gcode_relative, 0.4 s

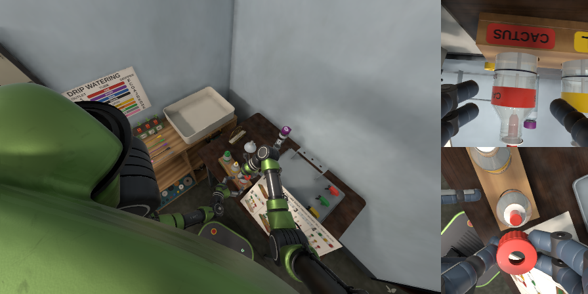R 446 71 193, 4 -1 -100, 74 -67 4, 26, tips 0 -21 145, 12 21 146, -12 22 146. L 416 108 94, 81 -41 -42, 46 89 0, 66, tips 0 42 146, 12 -41 147, -12 -41 146. Base. Camera 91 35 1043, 45 26 -86, 50 -87 0

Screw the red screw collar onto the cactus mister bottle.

T1 G91 G1 X16.1 Y15.1 Z-9.0 A0.0 B0.0 C0.0 S10.8
T2 G91 G1 X20.4 Y-10.1 Z-9.7
